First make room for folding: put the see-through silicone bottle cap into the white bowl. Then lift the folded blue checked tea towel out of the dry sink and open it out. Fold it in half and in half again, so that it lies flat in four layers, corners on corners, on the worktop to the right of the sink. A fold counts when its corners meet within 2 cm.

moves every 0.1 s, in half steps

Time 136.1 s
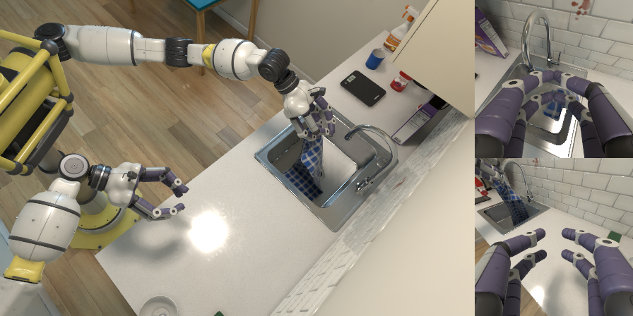C562 R468753339590542489488500401036t529469734i529531734m471531734r471469734e361724235 L604738408568564464453500411000t529508734i529490735m471487733r471511732e458735498

L486414502495498493500
L486408500496498491500
L486412502496500491500
L484408501494500491500
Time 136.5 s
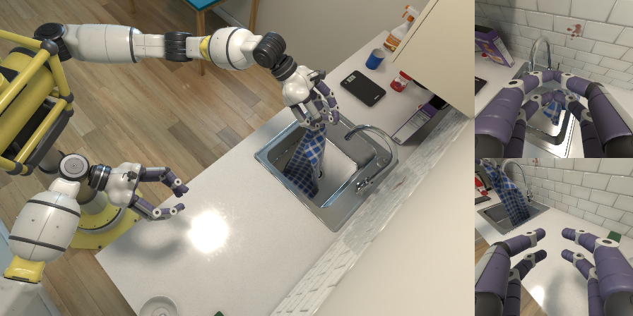C562 R468753339590542489488500401036t529469734i529531734m471531734r471469734e361724235 L601719408573558463454500411000t529508734i529490735m471487733r471511732e458730500

L482410503495500493500e498464513
L480412502497500492500
L478410502497500492500
L478410502497500492500
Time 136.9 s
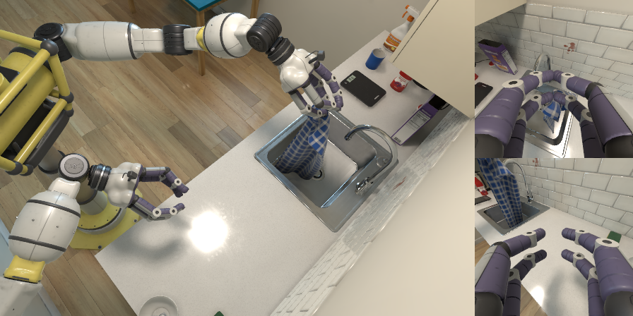C562 R468753339590542489488500401036t529469734i529531734m471531734r471469734e361724235 L597700409576553462455500411000t529508734i529490735m471487733r471511732e458723502

L480410502496500491500
L480410500494500491500
L480414502495500493500e495464505
L480410502497500492500e491462506
